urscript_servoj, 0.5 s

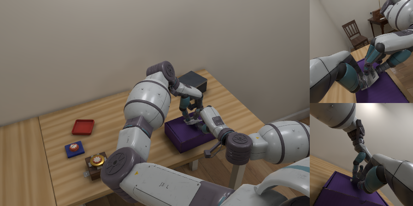R joints 64 32 -77 115 -34 -81 93, 708 -5 893, 70 2 -71, 70 -14 70, 0, tips 21 47 153, 24 76 155, 9 55 80. L joints 81 23 -59 73 90 -78 -46, 757 -7 883, -16 1 -99, -4 100 1, 4, tips 23 -41 153, 24 -75 154, 8 -55 93. Torso joints 483. Base. Camera -22 488 1716, 71 -30 -64, -41 -91 -3
servoj([1.1116, 0.5667, -1.3509, 2.0017, -0.5945, -1.4147, 1.6246]) # right
rq_move(255) # right
set_thumb([0.021, 0.047, 0.153]) # right
set_index([0.024, 0.076, 0.155]) # right
set_middle([0.009, 0.055, 0.080]) # right
servoj([1.4186, 0.4019, -1.0340, 1.2754, 1.5668, -1.3548, -0.7966]) # left
rq_move(247) # left
set_thumb([0.023, -0.041, 0.153]) # left
set_index([0.024, -0.075, 0.154]) # left
set_middle([0.008, -0.055, 0.093]) # left
set_torso([0.483])
set_base([0.000, 0.000, 0.0000])

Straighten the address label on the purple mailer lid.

servoj([1.1133, 0.5668, -1.3496, 2.0024, -0.5927, -1.4140, 1.6236]) # right
rq_move(229) # right
set_thumb([0.022, 0.034, 0.152]) # right
set_index([0.024, 0.077, 0.155]) # right
set_middle([0.009, 0.054, 0.091]) # right
servoj([1.4132, 0.3986, -1.0394, 1.2658, 1.5649, -1.3547, -0.8017]) # left
rq_move(255) # left
set_thumb([0.022, -0.044, 0.152]) # left
set_index([0.024, -0.072, 0.154]) # left
set_middle([0.009, -0.054, 0.086]) # left
set_base([0.000, 0.000, 0.0002])
